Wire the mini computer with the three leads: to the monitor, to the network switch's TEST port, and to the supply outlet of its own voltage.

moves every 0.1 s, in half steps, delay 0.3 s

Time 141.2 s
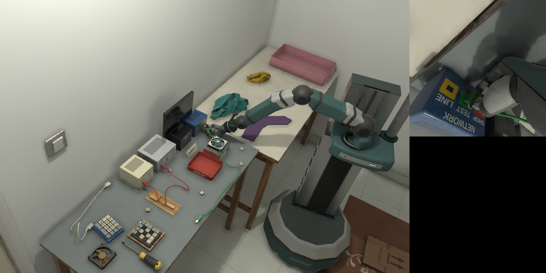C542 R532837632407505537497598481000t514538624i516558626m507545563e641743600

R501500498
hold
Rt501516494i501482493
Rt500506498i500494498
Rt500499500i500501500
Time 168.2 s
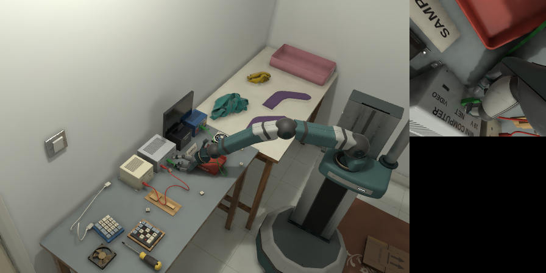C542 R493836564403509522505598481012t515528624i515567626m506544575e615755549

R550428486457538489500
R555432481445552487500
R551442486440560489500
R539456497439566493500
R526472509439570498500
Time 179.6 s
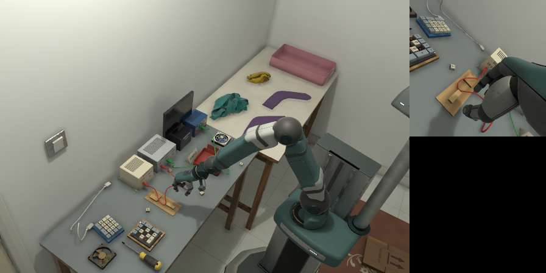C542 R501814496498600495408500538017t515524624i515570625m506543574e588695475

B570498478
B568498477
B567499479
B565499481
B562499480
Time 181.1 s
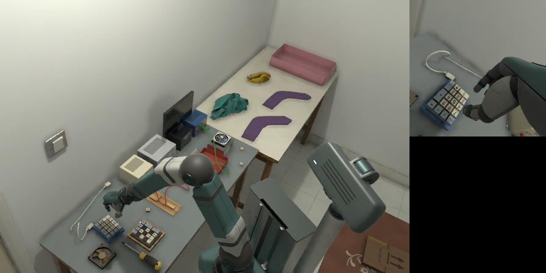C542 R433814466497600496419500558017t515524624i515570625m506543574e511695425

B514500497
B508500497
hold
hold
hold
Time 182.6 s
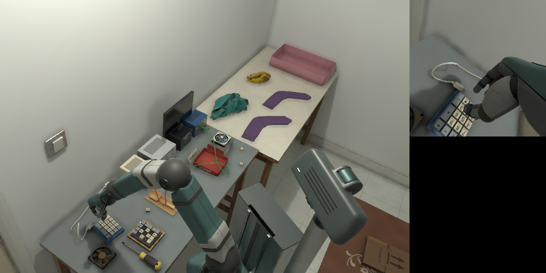C542 R420820464510599489419514557015t515526624i516569625m506543574e494700423

R457540508486490474500m500500502
R466532507488492479500t500496501m500500502
R477522505492496487500m500501501
R489510502496498494500
hold
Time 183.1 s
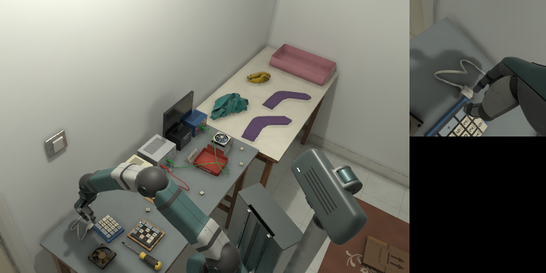C542 R409831466538590478422544545014t515527625i516568626m506543573e478719431

hold
hold
R496514499502502505500
R494528498505502510500
R494532498506502508500
R496526499502502505500
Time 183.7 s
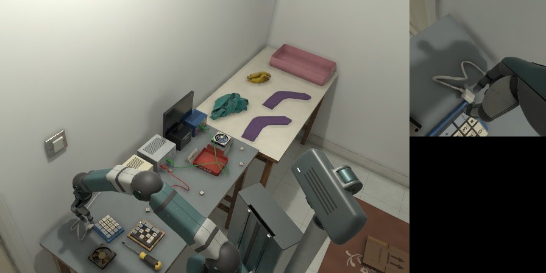C542 R407833467543587477424549543015t515526624i516569626m506544574e474726432

R499524497501500503500
R499520497t500505500i500494500
R500514500
Rt500505500i500493500
Rt500504500i500494500
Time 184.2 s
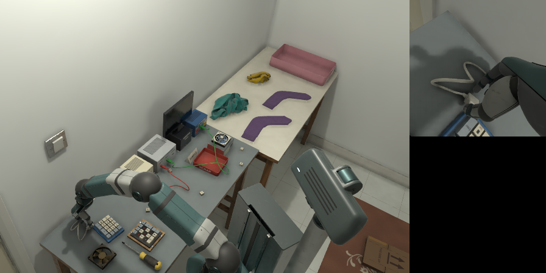C542 R405840466537590479422543545015t515526624i516569626m506544574e473728432

Rt500500499i500497500
R500502500t500504499i500495498m500500499
Rt500505499i500494498m500500497
Rt500507499i501494498
Rm500500497
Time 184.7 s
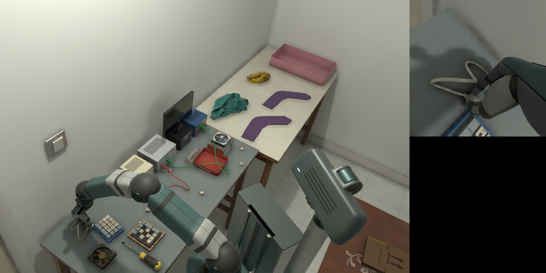C542 R405842466537590479421543545008t515530625i516562626m506544574e472729433

Rm500500497
Rm500500497
R500502500501500503500
R500502500506500508500m500500497
R497502501507500515500
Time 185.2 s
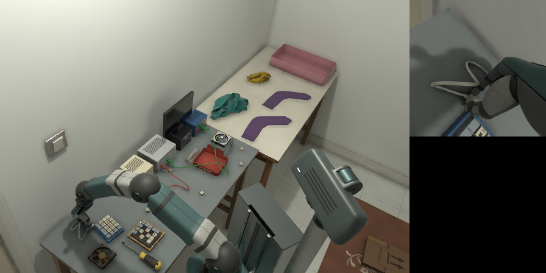C542 R405842466537590479422543545007t515530625i516560626m506544570e472730433

R496504501512500521500
R493508502515500524500
R492510504514500526500
R492512504516500527500t501510498
R496514501516500527500
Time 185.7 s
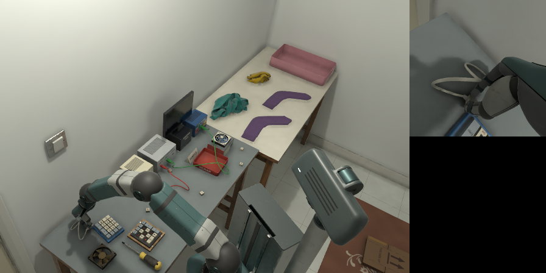C542 R404842467527595484418532547006t515529625i516556624m506544567e474726432

R497516501513500524500
R500510500509500518500
R496512499507500511500
hold
hold
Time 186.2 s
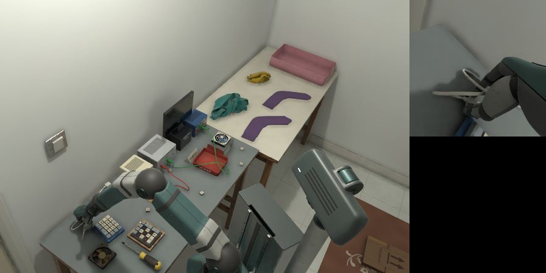C542 R403842467505600497413506550009t514525625i517554624m506544566e476721430

hold
R500512500500500500500
hold
R501512498
hold
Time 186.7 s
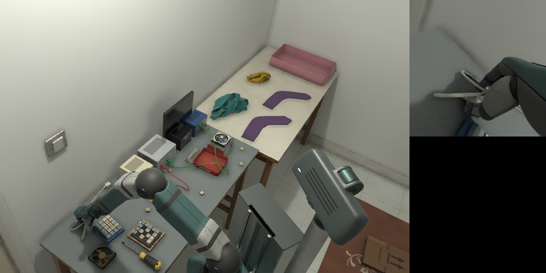C542 R402842467500600500413500550008t513528625i516556624m506544566e476720430

hold
hold
hold
hold
hold
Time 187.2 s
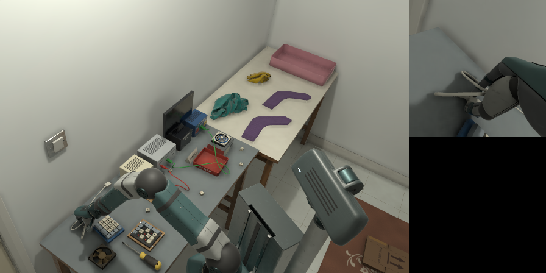C542 R402842467499600500413499550007t514529625i516557624m506544566e476720430

hold
hold
hold
hold
hold
hold
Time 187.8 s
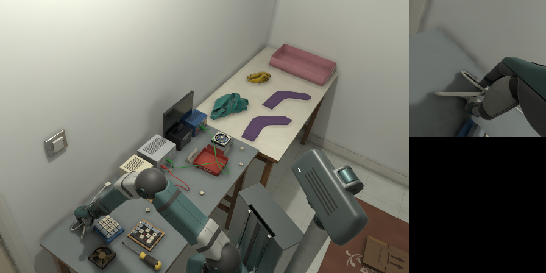C542 R402842467499600500413499550007t514529625i516558625m506544566e476720430

hold
hold
hold
hold
hold
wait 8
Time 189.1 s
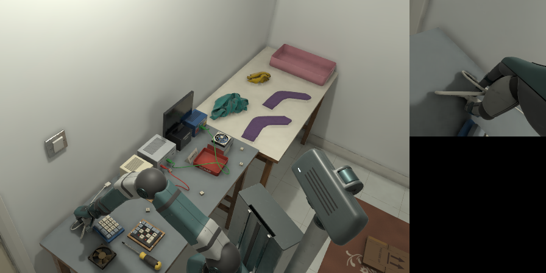C542 R402842467499600500413499550007t514529625i516558625m506544566e476720430

hold
hold
hold
hold
hold
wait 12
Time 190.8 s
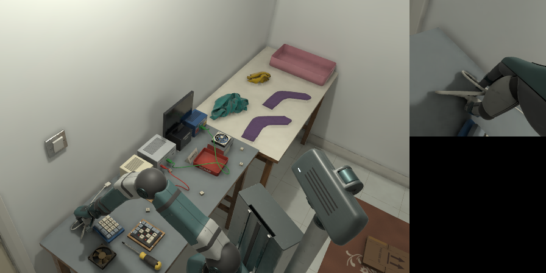C542 R402842467499600500413499550007t514529625i516558625m506544566e476720430

hold
hold
hold
hold
hold
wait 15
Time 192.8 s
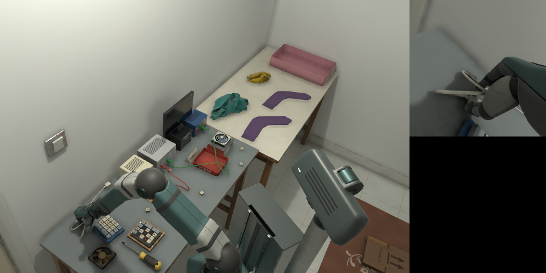C542 R402842467499600500413499550007t514529625i516558625m506544566e476720430

hold
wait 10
R503508499t501507498
R503504499t502503499i500502500m500500502
R503504499t501497500i499508501m500501504
Rt501494500i499511500m500499507
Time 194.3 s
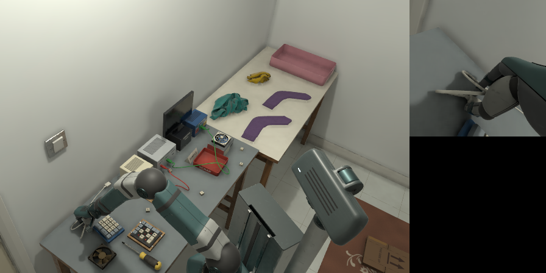C542 R402842467499600500413499550007t514529625i516558625m506544566e476720430

Rt501493500i499510500m500499505
Ri499507500m500499504
Rt500498500i500502500
hold
Ri500499500
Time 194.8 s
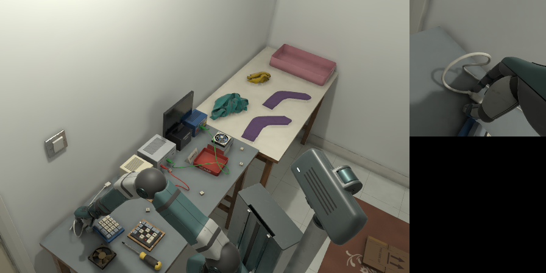C542 R403843467500600499413500550017t515524624i515570625m506543573e477720430

hold
hold
hold
hold
hold
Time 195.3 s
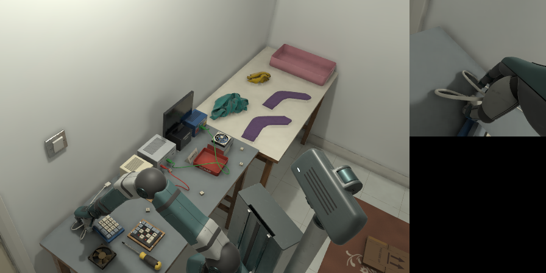C542 R403843467500600499413500550019t515523624i515571625m506543574e477720430

hold
hold
hold
R504504501
R506508502500502500500t500505500i500496500
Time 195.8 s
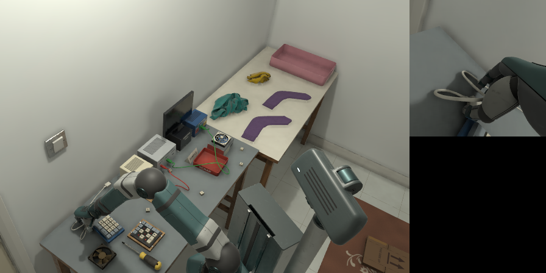C542 R403843467500600499413500550019t515523624i515571625m506543574e477720430

R506506502
R502502501t500505500i500495500
Rt500504500i500495500
Rt500504500i500495500
Rt499504500i500494500
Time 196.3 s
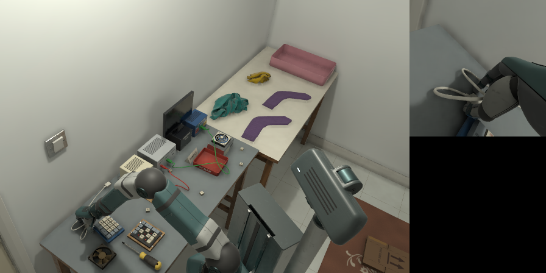C542 R403844467500600499414500550014t515527624i515568625m506543574e477721430

Rt500504500i501494500
Rt500502500i501493500
Rt500503499i501494498
Rt500508498i501489497m500500497
Rt501511497i502488496
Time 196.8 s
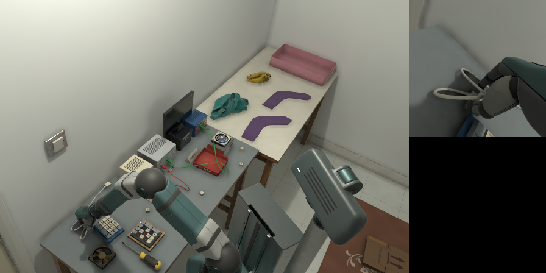C542 R403843467499600499414500550007t515531625i515564626m506543575e477721430

Rm500500497
Rm500500497
Rm500500497
Rm500500497
R501500498
R502480501m500500497
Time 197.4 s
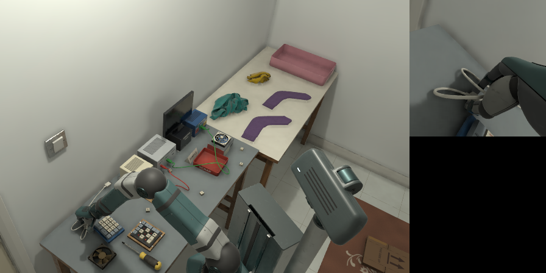C542 R403843468500600499414500550006t515532624i516562626m506544571e477721430

R504460506499506504500
R519464519493526519500
R533478537487546536500m500500497
R543490551481558546500
R550498556479562554500
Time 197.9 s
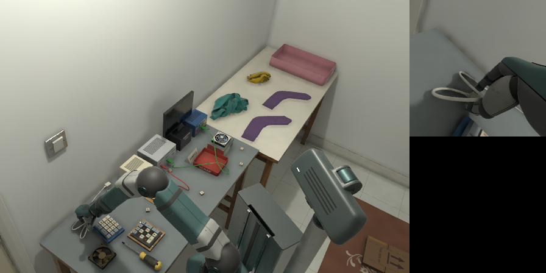C542 R404839468498600499414499552006t515531625i516562626m507544567e478718430

R552504557477560558500m500501498
R554506557476556562500
R552506557477554564500
R552508557477548566500
R549510553479542565500
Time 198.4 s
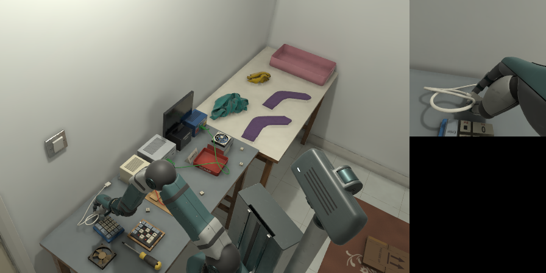C542 R414836480453588494457483588006t515531625i516562626m507544563e484717437

R544508549481536561500
R533510537485526548500
R525514526491516533500
R514518514
R509518505498502499500
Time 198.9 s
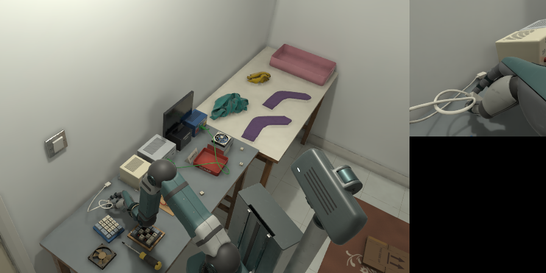C542 R425836495412546508506494600007t515531625i516562626m507545562e484730449

R512508502498498482500
R517498500497496467500
R522498499494492456500
R521500501494488451500
R518504504496484450500
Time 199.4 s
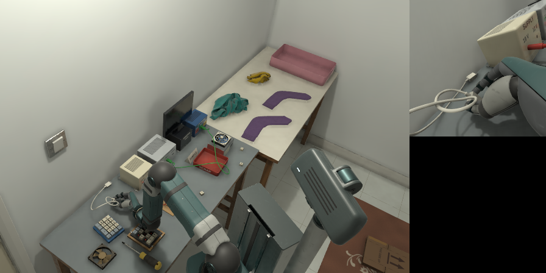C542 R429839499408538512513500599007t516531625i516562626m507545562e485735453

R515508505498480451500
R511510510501474449500
R506510513503468450500
R502506511505470457500
R499502510502474469500
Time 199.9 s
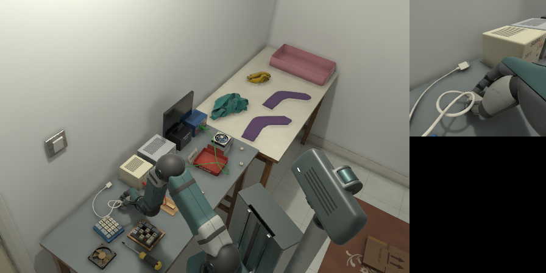C542 R435842499433574501500500600006t516531625i516562626m507545562e491721449

R498500506502486484500
hold
hold
R500502500500500500500
hold
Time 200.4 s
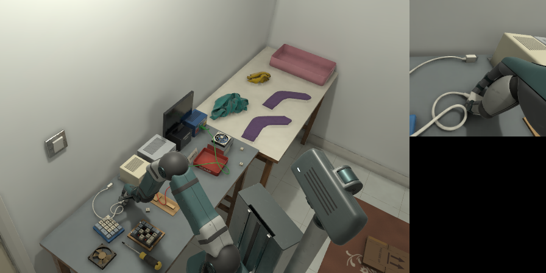C542 R437844501462592491477500597006t516531625i516562626m507545562e493718448

hold
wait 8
R497500501502494494500t500509498i501491498m500500501
R497500501504488489500t500508498i501492498
R495500502505482485500t499507498m500500502
R495500502507478481500m500500502
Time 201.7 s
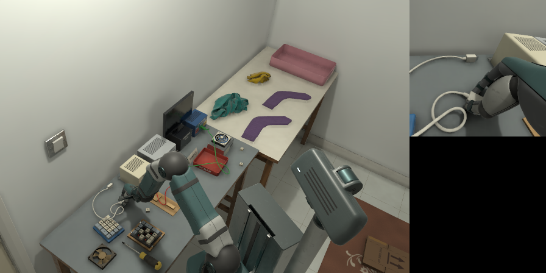C542 R437844502463592491476500597006t516531625i516562626m507545562e493718448

R495500502509474480500i500493498m500499502
R495500502509472480500m500499502
R496500501511472481500m500500502
R494500500510472482500t500506499
R494500500510474482500
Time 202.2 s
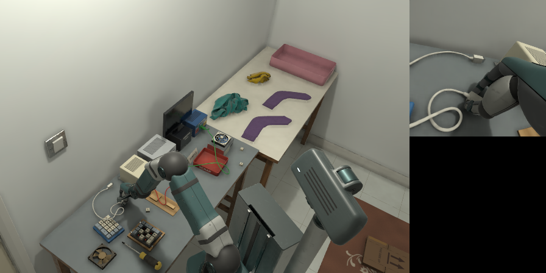C542 R436844502479597491459500591007t516531625i516562626m507544565e493718447

R496500501512472485500m500500501
R496500501514472486500i501494499
R496502499514472486500
R496502499514472486500
R496502499515472486500
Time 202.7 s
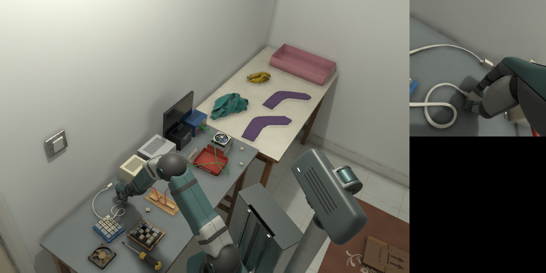C542 R436843503497600498436500577007t516531625i515561626m507544567e492718447

R496504499517472487500
R497504497517472487500
R497504497519472488500
R498504499519472490500
R499506497520474490500
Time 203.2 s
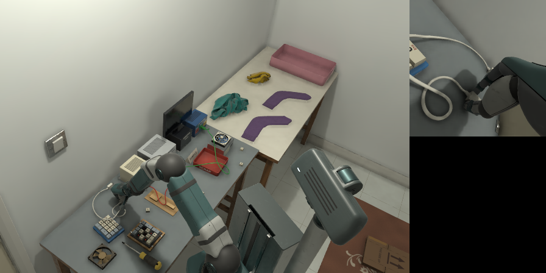C542 R435843503509599514418499557007t516531625i515561626m507544567e491719446

R500506500522474491500
R500506500524474492500t498506498m500500501
R499506497524476493500
R499506497523478495500
R499506497523480495500
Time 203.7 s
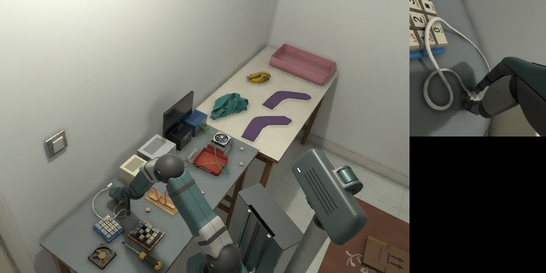C542 R435843503512593535406500534007t516531625i515562626m507544567e490719445

R499506497518484496500
R499506497514488496500t500505499i501496499
Rt500502500i500499500
Rt500499500i500502500
Rt500497500i499504500
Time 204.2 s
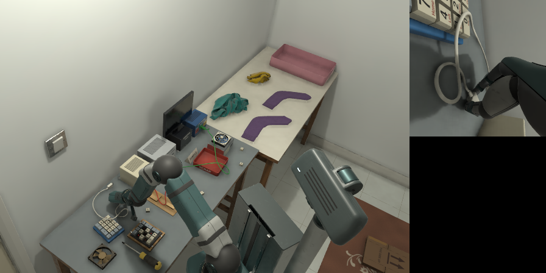C542 R434844504508583555401500514007t515530625i515561626m507544568e488720445

Rt500496500i499506500
Rt501496500i500509500m500500502
Rt501496499
Ri500507500m500500502
Rm499500502
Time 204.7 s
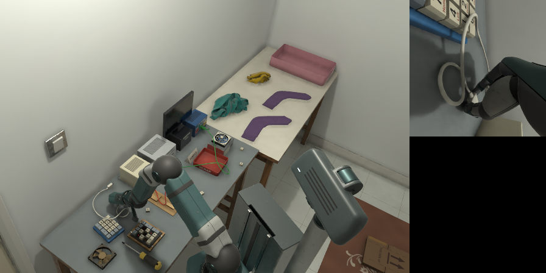C542 R434844504507581558401500511011t514527625i515562626m507544568e488720445

Rt501500500i500503500m499499504
R500502500t500505500i500497500m500499502
Rm500500499
Ri500496500m500500497
Rt501504499i501495499
